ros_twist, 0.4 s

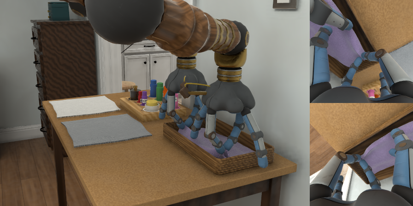R 675 -289 52, 0 0 -100, 97 22 0, 1, tips 0 -15 176, 116 0 177, 0 6 173, -116 0 176. L 672 -79 50, -1 0 -100, -97 -22 1, 2, tips 0 13 175, 116 0 177, 0 -9 174, -116 0 177. Base. Camera 162 -975 408, 40 88 -27, 91 -41 0

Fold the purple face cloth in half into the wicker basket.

right_twist: {linear: {x: 0.007, y: 0.000, z: 0.001}, angular: {x: 0.00, y: 0.00, z: 0.00}}
right_gripper: {position: 0.001}
right_thumb: {thumb_x: 0.000, thumb_y: -0.020, thumb_z: 0.011}
right_index: {index_x: 0.032, index_y: 0.000, index_z: -0.018}
right_middle: {middle_x: 0.000, middle_y: 0.034, middle_z: 0.015}
right_ring: {ring_x: -0.033, ring_y: 0.000, ring_z: -0.015}
left_twist: {linear: {x: 0.007, y: 0.001, z: 0.002}, angular: {x: 0.00, y: 0.00, z: 0.00}}
left_gripper: {position: 0.000}
left_thumb: {thumb_x: 0.000, thumb_y: 0.021, thumb_z: 0.009}
left_index: {index_x: 0.036, index_y: 0.000, index_z: -0.018}
left_middle: {middle_x: 0.000, middle_y: -0.028, middle_z: 0.014}
left_ring: {ring_x: -0.035, ring_y: 0.000, ring_z: -0.020}
cmd_vel: {linear: {x: 0.000, y: 0.000}, angular: {z: 0.000}}
